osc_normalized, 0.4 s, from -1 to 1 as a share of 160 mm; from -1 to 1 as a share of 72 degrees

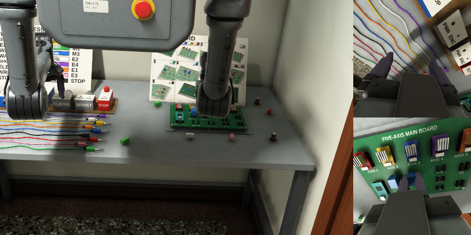R 444 -273 44, 1 0 -100, 0 -100 0, 19. L 380 320 102, 0 0 -100, 64 -77 0, 94. Base. Camera -847 -104 696, 88 -4 -47, -1 -100 5

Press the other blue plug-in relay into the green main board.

[0.002, -0.002, -0.006, -0.006, 0.004, 0.000, 0.28, 0.000, 0.000, 0.000, 0.000, 0.000, 0.000, -1.00, 0.000, 0.000, 0.000]
